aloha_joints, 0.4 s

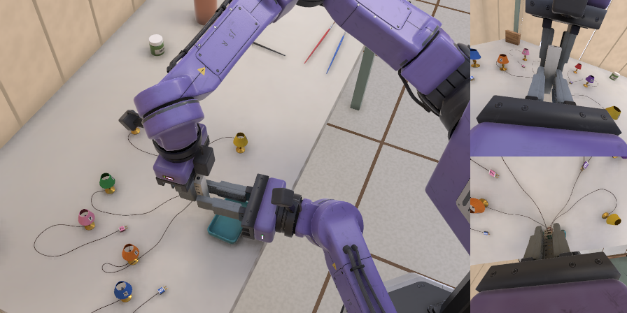R joints -51 132 -127 96 80 107 42, 507 -280 80, -9 -7 -99, -62 -78 11, 20. L joints 51 -5 99 93 -46 64 64, 486 -261 71, 80 -59 -3, -59 -80 11, 19. Torso joints 591. Camera 590 196 774, -20 -58 -79, -94 33 -1
[0.894, -0.079, 1.722, 1.617, -0.805, 1.122, 1.115, 0.20, -0.893, 2.297, -2.224, 1.676, 1.397, 1.862, 0.734, 0.21, 0.591]

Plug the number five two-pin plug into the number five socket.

[0.892, -0.079, 1.719, 1.624, -0.811, 1.131, 1.112, 0.00, -0.903, 2.346, -2.198, 1.607, 1.397, 1.839, 0.624, 0.21, 0.591]
